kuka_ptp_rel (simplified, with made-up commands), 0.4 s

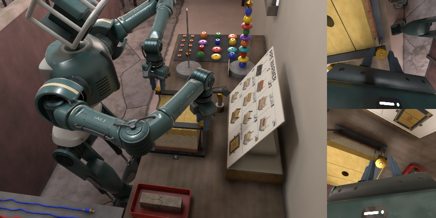R joints 92 24 -86 85 -88 95 -155, 502 -85 157, 0 1 -100, 59 -81 0, 38. L joints 115 37 -105 134 -76 76 159, 293 104 157, 1 0 -100, -91 41 -1, 39. Torso joints 366. Base. Camera 572 -861 955, -20 71 -68, 98 19 -9

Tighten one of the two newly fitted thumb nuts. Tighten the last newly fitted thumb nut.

R: PTP_REL {A1 -0.01, A2 0.13, A3 0.03, A4 0.27, A5 0.01, A6 -0.03, A7 -0.24}
R: GRIP(19.1)
L: PTP_REL {A1 -0.02, A2 -0.04, A3 0.00, A4 0.01, A5 -0.04, A6 0.01, A7 0.49}
L: GRIP(18.8)
